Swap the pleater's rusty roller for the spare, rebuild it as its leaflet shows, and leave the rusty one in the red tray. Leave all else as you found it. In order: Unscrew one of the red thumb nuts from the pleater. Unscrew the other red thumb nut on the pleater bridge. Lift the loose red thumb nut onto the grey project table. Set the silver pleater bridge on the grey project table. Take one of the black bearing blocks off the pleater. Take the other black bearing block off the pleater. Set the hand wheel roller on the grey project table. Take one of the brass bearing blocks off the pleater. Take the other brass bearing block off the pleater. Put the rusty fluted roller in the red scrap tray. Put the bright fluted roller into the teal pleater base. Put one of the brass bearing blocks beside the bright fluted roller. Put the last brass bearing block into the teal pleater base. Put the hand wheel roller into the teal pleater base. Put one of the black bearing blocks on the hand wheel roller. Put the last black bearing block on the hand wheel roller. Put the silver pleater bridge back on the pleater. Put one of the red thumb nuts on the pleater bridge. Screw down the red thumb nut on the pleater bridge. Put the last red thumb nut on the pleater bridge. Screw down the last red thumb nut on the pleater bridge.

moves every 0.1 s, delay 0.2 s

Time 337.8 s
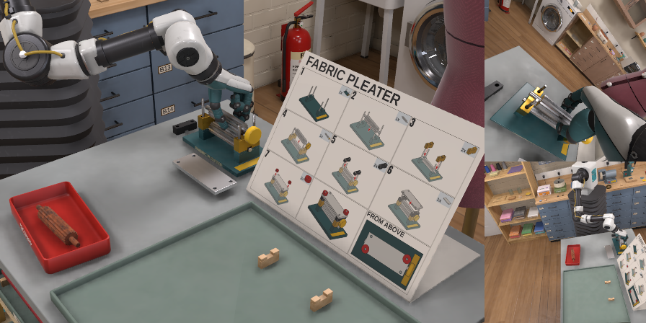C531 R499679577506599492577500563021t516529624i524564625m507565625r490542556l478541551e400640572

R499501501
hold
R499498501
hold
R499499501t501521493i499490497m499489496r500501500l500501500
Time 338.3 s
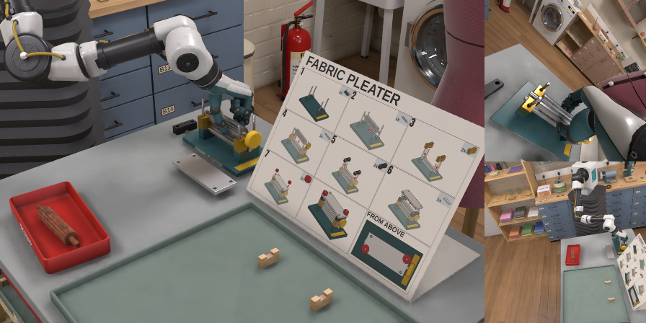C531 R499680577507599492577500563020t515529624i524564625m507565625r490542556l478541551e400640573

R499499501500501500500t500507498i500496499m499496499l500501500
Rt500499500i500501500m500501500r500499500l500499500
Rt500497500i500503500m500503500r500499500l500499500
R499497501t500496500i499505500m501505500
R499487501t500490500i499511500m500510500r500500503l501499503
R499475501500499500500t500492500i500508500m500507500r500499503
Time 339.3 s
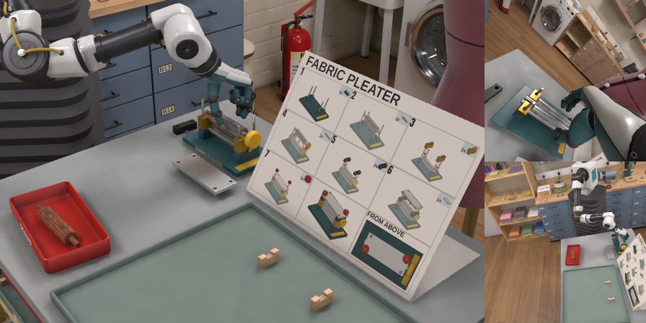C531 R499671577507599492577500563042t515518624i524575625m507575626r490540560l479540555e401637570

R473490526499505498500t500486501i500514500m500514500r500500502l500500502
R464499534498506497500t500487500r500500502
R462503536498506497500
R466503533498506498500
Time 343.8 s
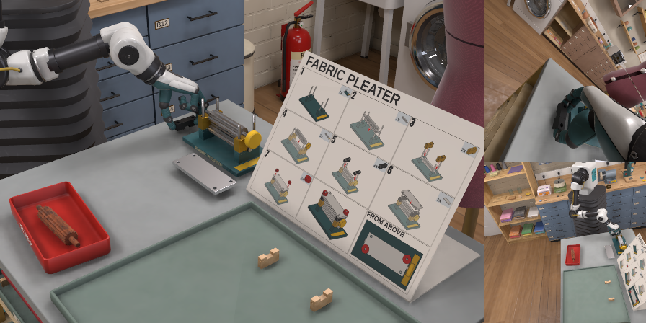C531 R472688602511598485590496544047t516516625i524582626m507574625r490541557l478541552e368655596

R512455491t501521496i498485498m499494499
R515462488t502519496m500496499r500501499
R518469485500501500500t502515498i499487499m500499500l500500499
R520480483501501499500t503511498i499488499m500502500
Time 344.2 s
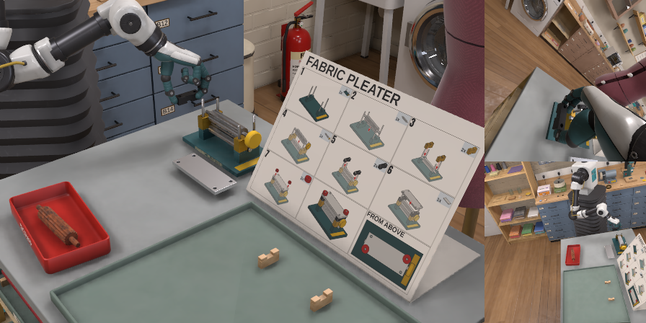C531 R474671600512598485590496544044t515517624i524582626m506570624r490542557l478542552e374652587

R521490483501501499500t502508499i499490499m500504501
R517496487t502507499m500504501
R511499492
R505499497t502511499i499488499m500499500
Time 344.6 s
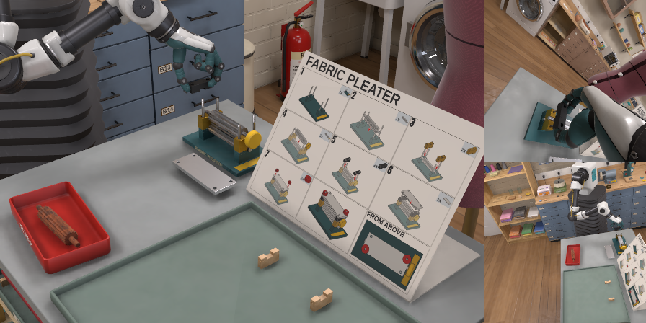C531 R484663592512598486590495543045t515517624i524583626m506572624r490543556l478542551e385645574

Rt502515498i499487499m500498499
hold
R500499501t501514498i499488499
Rt501513498i499488499
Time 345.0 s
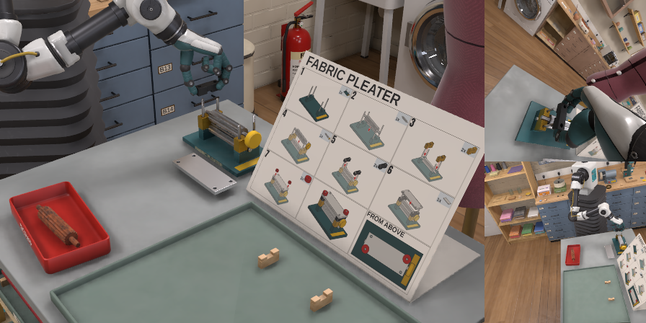C531 R486663590512598486590495543045t516517624i524582626m506571624r490543556l478542551e386644573

hold
hold
R502502502500497500500
R504506503499495501500t502512499
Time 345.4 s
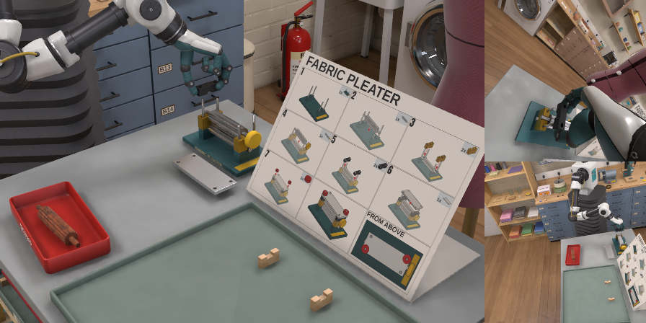C531 R486663590512598486590495543045t515517624i524582626m506571624r490543556l478542551e386644573

R504508502499496501500
R502507502
R500504501t502511498i498489499m500501500
Rt502510499i499490499
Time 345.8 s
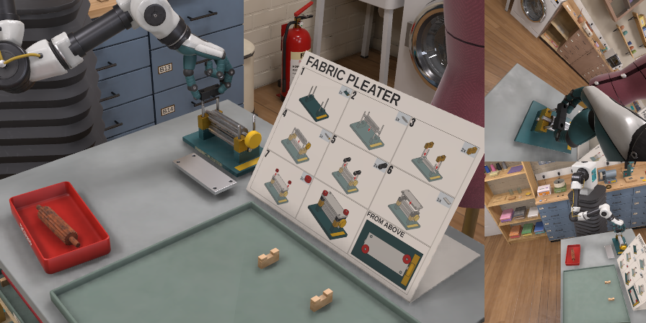C531 R487666590512598486588496548045t515517625i524582626m506571624r490543556l478542551e387645575

Rt502509499m500502501
Ri499489499m500501501
Rt502511498i498488499
R500502502i499490499
R500506502
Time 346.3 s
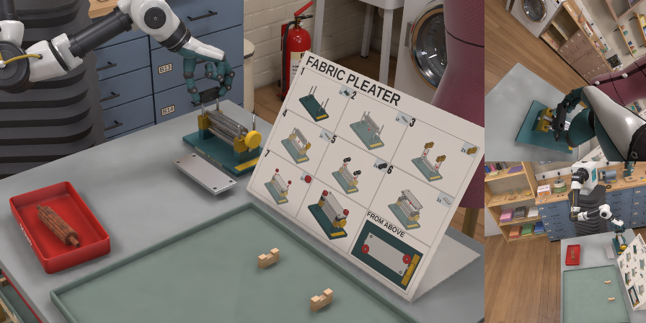C531 R487667590512598486588496548046t516516625i524582626m506573625r490543556l478542551e386645575

R500506501t501513498i499488499m500498499
R500504501t501515498i498486499
R500502501m500498499
hold
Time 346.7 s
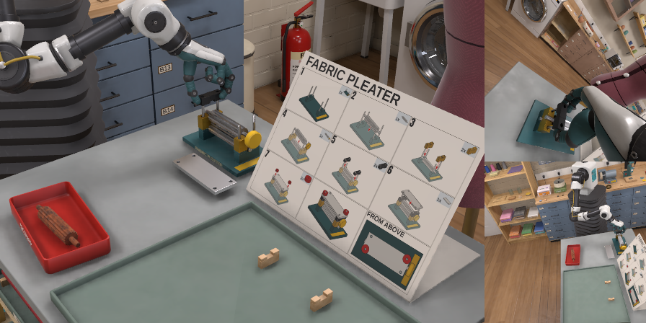C531 R487669590512598486588496548046t516517624i524582626m506572624r490543556l478542551e386646577

Rt502514498i499487498
hold
R500500501t502512498i499488498m500501500
R500507501t502511498i499489499
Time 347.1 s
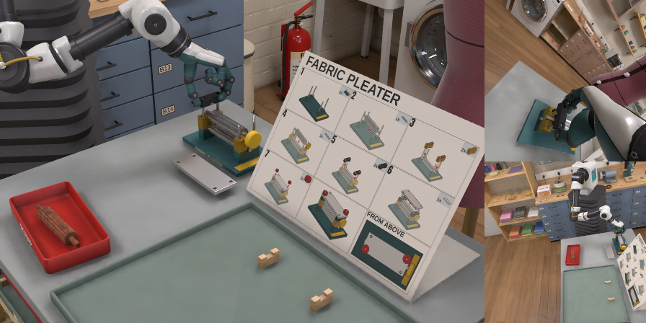C531 R487670590512598486588496548044t515517624i524583626m506571623r490543556l478542551e386647577

R499514501t502510499m500501501
R499515502m500501501
R500511502t502511498i499487499
R500505501i499488499
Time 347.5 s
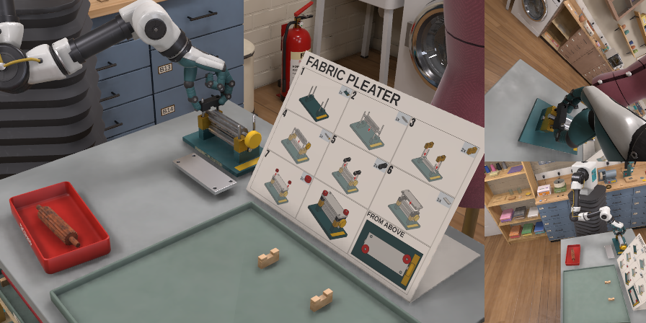C531 R487673590512598486588496548045t515517624i524583625m506572624r490543556l478542551e385647579

R500501501i499490500
Ri499489499
Rt502513499i498487499m500499500
Rt501511499i499489499
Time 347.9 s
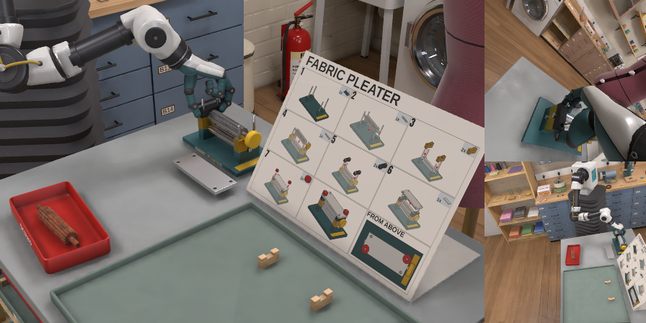C531 R487677590512598486588496548046t515517624i524583626m506572624r490543556l478542551e384648580

Rt500504500i500496500
Rt500499500i500501500m500502500
Rt500497500i500503500m500504500
R500498501t500495500i500505500m500506500
R500488501t500488500i500511500m500514501r500498503l501499504
R500477501t500491500i500506500r500497504l500499503
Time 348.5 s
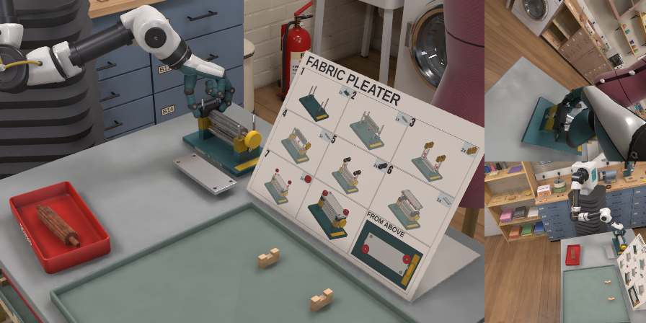C531 R487677590512598486588496548049t515515624i524584626m506573624r490543556l478542551e384648580

R501467501i500499500m500509501r500498507l501498506
R503464501500502500500t500498500i500496500m500504500l500500503
R510473499500509500500r500500504l500500503
R518487497500516501500l500500502
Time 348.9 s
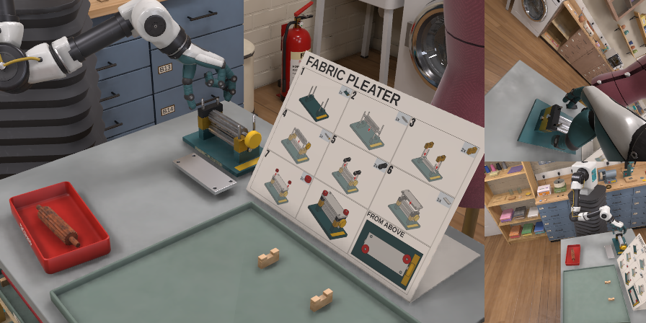C531 R487667590512598485588496547069t515505624i524590626m506587626r490540562l478540556e387645575

R529496495500525501500m500501500r500500502
R537499494499532500500
R542501493499537500500l501500501
R544501493499538500500
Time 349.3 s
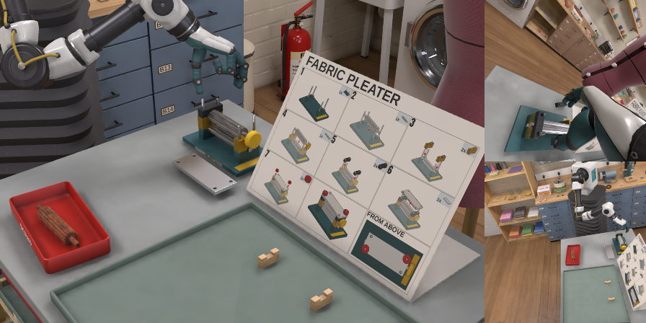C531 R494662588508598484596496526070t515504625i524589626m506589625r490540565l478540558e397649586

R540500493498536500500l501499501
R534499494498531500500
R528499495499526499500
R522500495499521499500
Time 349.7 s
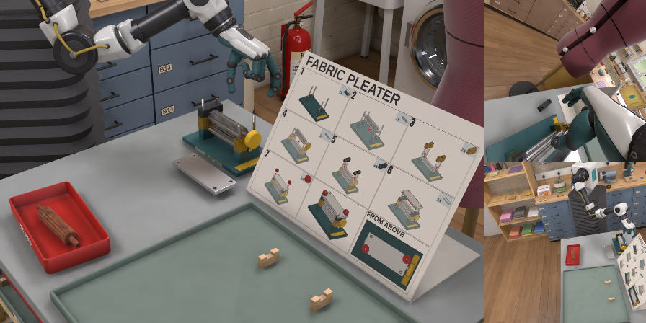C531 R512662585498598482596497473070t515504625i524589626m506589625r490540566l479539559e417647608

R517504496498516500500
R514509498499512500500
R511522499499510499500
R508534499499508499500
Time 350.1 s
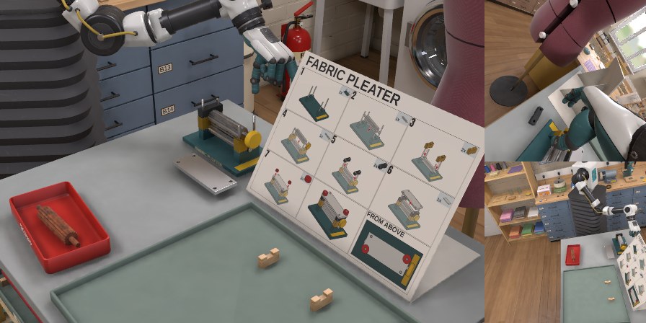C531 R522664583492598483583497444070t515504625i524589626m506589625r490540566l479539560e430639615

R503539500500504500500
R500536500
R499527500
R499516501
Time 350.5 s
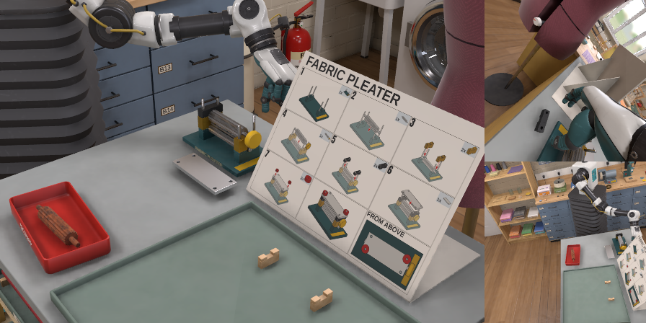C531 R526679582490598484576497435070t515504625i524589626m506589625r490540566l479539560e433636616

R499506501
R498501501
hold
hold
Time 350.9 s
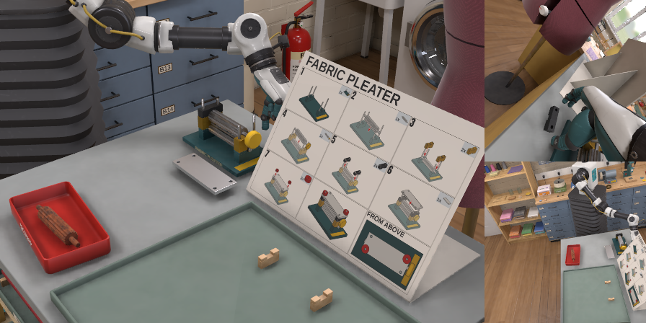C531 R526686582490598484576497435070t515504625i524589626m506589625r490540566l479539560e432637617

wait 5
R498497501
hold
hold
hold
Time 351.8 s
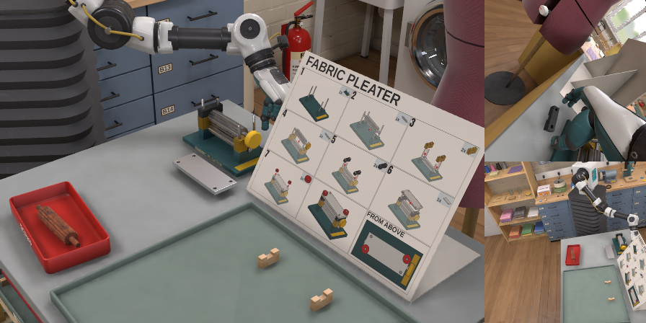C531 R526686582490598484576497435070t515504625i524589626m506589625r490540566l479539560e432637616

R499507501500502500500
R499516501499503500500
R499518501
R499514501t500505500i499496500m500494500
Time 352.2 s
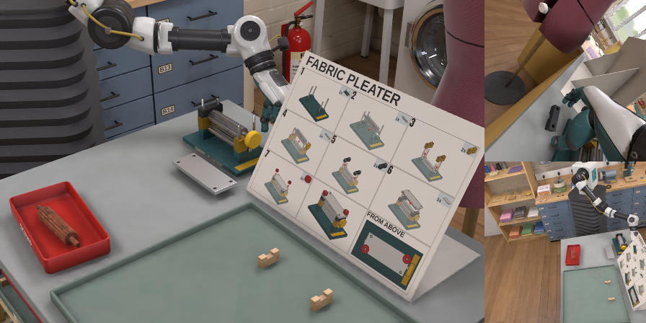C531 R526689582489598484574497433070t515504625i524589626m506589625r490540566l479539560e433636617

R499507501500500499500t500511500i499490500m500488500
Rt500511500i500490500m500488500
Rt500508500i500496500m500495500
Rt500499500
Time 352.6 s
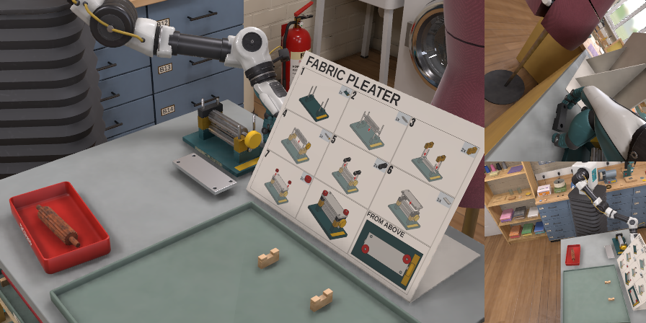C531 R526694582490598483574496433053t515512625i524581626m506579626r490540566l479539560e433636617

R499498500t501511499i499493499m500495499r500500499l500501499
Rt502524495i499485497m500488496r500500497l500500497
Rt503534491i499481497m500484495
Rt503530493m500490497r500500497l501500497
Rt504525494i498479497m500494499r500500497
